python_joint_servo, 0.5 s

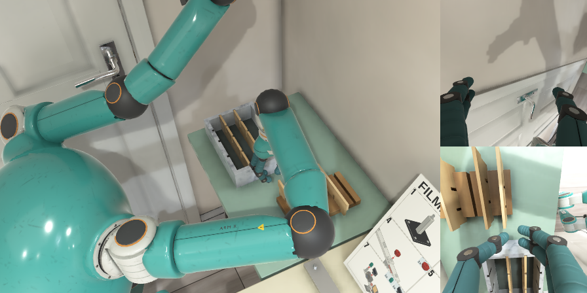R joints 122 79 -74 111 -75 93 80, 486 -216 106, -2 1 -100, -94 34 2, 14, tips 0 -16 145, 12 15 147, -12 15 146. L joints 163 -19 93 43 38 113 -128, 529 102 439, 13 81 -57, -20 -54 -82, 126, tips 0 75 145, 12 -74 147, -12 -74 147. Torso joints 308. Base. Camera -13 -714 1047, 38 53 -76, 73 -67 -11
right.servo_j([2.124, 1.378, -1.291, 1.943, -1.308, 1.617, 1.405])
right.gripper.move(0.014)
right.move_thumb(0.000, -0.016, 0.145)
right.move_index(0.012, 0.015, 0.147)
right.move_middle(-0.012, 0.015, 0.146)
left.servo_j([2.853, -0.340, 1.623, 0.755, 0.658, 1.967, -2.236])
left.gripper.move(0.126)
left.move_thumb(0.000, 0.075, 0.145)
left.move_index(0.012, -0.074, 0.147)
left.move_middle(-0.012, -0.074, 0.147)
torso.move(0.308)
base.move(0.000, 0.000, 0.000)

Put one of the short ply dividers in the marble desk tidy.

right.servo_j([2.006, 1.674, -1.263, 1.997, -1.319, 1.582, 1.148])
right.move_thumb(0.000, -0.016, 0.146)
right.move_middle(-0.012, 0.014, 0.146)
left.servo_j([2.853, -0.339, 1.623, 0.753, 0.658, 1.968, -2.236])
